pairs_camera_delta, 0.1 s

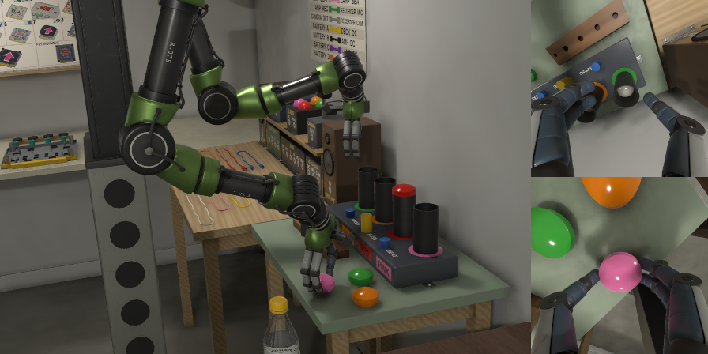R 129 234 1511, 6 95 30, -53 29 -80, 51, tips 0 -34 145, 12 34 146, -12 34 147. L 244 -78 1819, 5 96 28, 28 -29 92, 67, tips 0 43 146, 12 -41 146, -12 -41 146. Base. Camera 713, -6 -95 -30

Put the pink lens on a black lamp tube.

R: position x=+23 y=-44 z=-6 rotation rx=-0.1 ry=+0.0 rz=+0.0 grip=-15 thumb thumb_x=+0 thumb_y=+10 thumb_z=-2 index index_x=+0 index_y=-10 index_z=-1 middle middle_x=+0 middle_y=-10 middle_z=-1 | L: position x=+0 y=+0 z=+0 grip=-1 thumb thumb_x=+0 thumb_y=+0 thumb_z=+0 index index_x=+0 index_y=+0 index_z=+0 middle middle_x=+0 middle_y=+0 middle_z=+0 | base forward=+0 left=+0 turn_left=+0.0
